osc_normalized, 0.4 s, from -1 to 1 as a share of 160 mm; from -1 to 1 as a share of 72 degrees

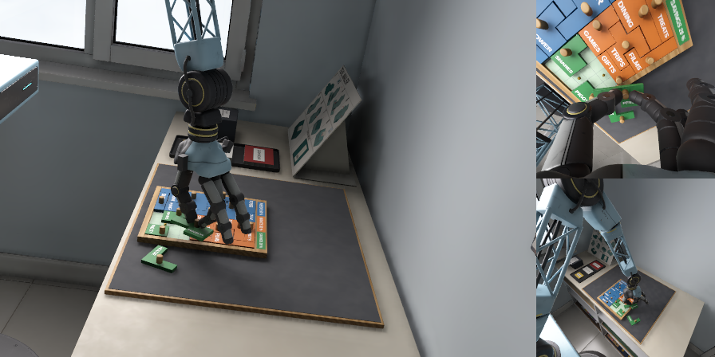R 586 -12 91, 6 -3 -100, 80 -59 6, 9, tips 0 -17 175, 30 106 171, 0 15 178, -30 105 171. Base. Camera 622 -1199 706, 8 92 -39, 99 -2 15

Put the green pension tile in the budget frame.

[-0.081, 0.143, -0.003, -0.005, 0.001, -0.477, 1.00, 0.000, 0.000, 0.000, 0.000, 0.000, 0.000, 0.000, 0.000, 0.000, 0.000, 0.000, 0.000, 0.000, 0.000, 0.000]
